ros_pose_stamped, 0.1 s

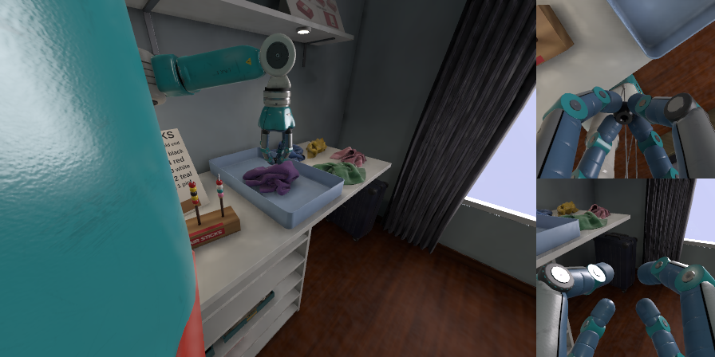R 320 -28 147, 85 53 0, 38 -61 -70, 30, tips 0 -22 123, 22 0 123, 0 21 123, -22 0 123. L 365 429 240, 0 1 -100, 96 29 1, 12, tips 0 12 123, 13 0 123, 0 -14 123, -12 0 123. Base. Head 58 28. Camera 124 77 409, 47 75 -47, 85 -53 0
right_pose: {position: {x: 0.3204, y: -0.0281, z: 0.1466}, orientation: {x: -0.705, y: 0.074, z: -0.554, w: 0.437}}
right_gripper: {position: 0.0295}
right_thumb: {thumb_x: 0.0000, thumb_y: -0.0217, thumb_z: 0.1231}
right_index: {index_x: 0.0215, index_y: 0.0000, index_z: 0.1230}
right_middle: {middle_x: 0.0000, middle_y: 0.0212, middle_z: 0.1232}
right_ring: {ring_x: -0.0215, ring_y: 0.0000, ring_z: 0.1230}
left_pose: {position: {x: 0.3651, y: 0.4294, z: 0.2402}, orientation: {x: -0.595, y: -0.804, z: -0.005, w: 0.002}}
left_gripper: {position: 0.0118}
left_thumb: {thumb_x: 0.0000, thumb_y: 0.0116, thumb_z: 0.1227}
left_index: {index_x: 0.0131, index_y: 0.0000, index_z: 0.1230}
left_middle: {middle_x: 0.0000, middle_y: -0.0136, middle_z: 0.1231}
left_ring: {ring_x: -0.0120, ring_y: 0.0000, ring_z: 0.1233}
base: {forward: 0.0000, left: 0.0000, turn_left: 0.000}
head: {pan: 1.013, tilt: 0.488}

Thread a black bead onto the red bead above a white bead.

right_pose: {position: {x: 0.3212, y: -0.0281, z: 0.1463}, orientation: {x: -0.705, y: 0.074, z: -0.554, w: 0.437}}
right_gripper: {position: 0.0294}
right_thumb: {thumb_x: 0.0000, thumb_y: -0.0218, thumb_z: 0.1228}
right_index: {index_x: 0.0213, index_y: 0.0000, index_z: 0.1232}
right_middle: {middle_x: 0.0000, middle_y: 0.0215, middle_z: 0.1233}
right_ring: {ring_x: -0.0213, ring_y: 0.0000, ring_z: 0.1232}
left_pose: {position: {x: 0.3660, y: 0.4294, z: 0.2400}, orientation: {x: -0.595, y: -0.804, z: -0.005, w: 0.002}}
left_gripper: {position: 0.0000}
left_thumb: {thumb_x: 0.0000, thumb_y: 0.0073, thumb_z: 0.1210}
left_index: {index_x: 0.0057, index_y: 0.0000, index_z: 0.1192}
left_middle: {middle_x: 0.0010, middle_y: -0.0073, middle_z: 0.1201}
left_ring: {ring_x: -0.0050, ring_y: 0.0000, ring_z: 0.1197}
base: {forward: -0.0016, left: -0.0005, turn_left: 0.008}
